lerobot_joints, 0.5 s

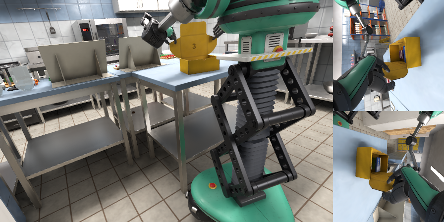R joints 55 30 -25 67 94 -91 -126, 594 -168 1058, 55 45 -70, -64 77 -1, 17, tips 15 25 125, 16 70 125, 6 44 74, -10 40 66, -21 39 59. L joints 57 29 -26 65 95 -92 -127, 596 159 1060, 54 -47 -70, 66 75 0, 18, tips 15 -24 124, 15 -71 125, 6 -43 74, -10 -40 66, -22 -39 60. Torso joints 328. Base. Camera -605 547 1117, 89 -22 -40, -28 -95 -9
{"right_j1.pos": 55.4, "right_j2.pos": 30.4, "right_j3.pos": -25.1, "right_j4.pos": 67.5, "right_j5.pos": 94.4, "right_j6.pos": -91.4, "right_j7.pos": -126.4, "right_grip.pos": 18, "right_thumb_x.pos": 15.3, "right_thumb_y.pos": 24.7, "right_thumb_z.pos": 124.7, "right_index_x.pos": 15.7, "right_index_y.pos": 69.8, "right_index_z.pos": 125.5, "right_middle_x.pos": 6.0, "right_middle_y.pos": 43.5, "right_middle_z.pos": 74.3, "right_ring_x.pos": -10.0, "right_ring_y.pos": 39.8, "right_ring_z.pos": 66.0, "right_little_x.pos": -21.0, "right_little_y.pos": 39.1, "right_little_z.pos": 59.4, "left_j1.pos": 57.2, "left_j2.pos": 29.1, "left_j3.pos": -26.2, "left_j4.pos": 65.0, "left_j5.pos": 95.0, "left_j6.pos": -92.3, "left_j7.pos": -127.4, "left_grip.pos": 19, "left_thumb_x.pos": 15.3, "left_thumb_y.pos": -23.8, "left_thumb_z.pos": 124.2, "left_index_x.pos": 15.2, "left_index_y.pos": -70.7, "left_index_z.pos": 125.2, "left_middle_x.pos": 6.2, "left_middle_y.pos": -43.4, "left_middle_z.pos": 74.4, "left_ring_x.pos": -9.7, "left_ring_y.pos": -40.0, "left_ring_z.pos": 66.2, "left_little_x.pos": -21.7, "left_little_y.pos": -38.9, "left_little_z.pos": 60.0, "t1.pos": 328.2, "forward.pos": 0.0, "left.pos": 0.0, "turn_left.pos": 0.0}

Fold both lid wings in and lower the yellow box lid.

{"right_j1.pos": 55.3, "right_j2.pos": 29.2, "right_j3.pos": -25.6, "right_j4.pos": 68.6, "right_j5.pos": 93.6, "right_j6.pos": -90.3, "right_j7.pos": -125.1, "right_grip.pos": 12, "right_thumb_x.pos": 15.2, "right_thumb_y.pos": 26.9, "right_thumb_z.pos": 124.7, "right_index_x.pos": 15.8, "right_index_y.pos": 60.4, "right_index_z.pos": 125.6, "right_middle_x.pos": 5.9, "right_middle_y.pos": 43.9, "right_middle_z.pos": 74.7, "right_ring_x.pos": -10.3, "right_ring_y.pos": 40.4, "right_ring_z.pos": 66.7, "right_little_x.pos": -20.6, "right_little_y.pos": 39.1, "right_little_z.pos": 59.6, "left_j1.pos": 56.9, "left_j2.pos": 28.0, "left_j3.pos": -26.7, "left_j4.pos": 66.4, "left_j5.pos": 94.3, "left_j6.pos": -91.1, "left_j7.pos": -125.9, "left_grip.pos": 9, "left_thumb_x.pos": 15.4, "left_thumb_y.pos": -29.7, "left_thumb_z.pos": 124.2, "left_index_x.pos": 15.4, "left_index_y.pos": -63.3, "left_index_z.pos": 125.3, "left_middle_x.pos": 5.9, "left_middle_y.pos": -43.5, "left_middle_z.pos": 74.8, "left_ring_x.pos": -9.8, "left_ring_y.pos": -40.1, "left_ring_z.pos": 65.5, "left_little_x.pos": -20.7, "left_little_y.pos": -39.0, "left_little_z.pos": 59.6, "t1.pos": 328.3, "forward.pos": 0.0, "left.pos": 0.2, "turn_left.pos": 0.0}
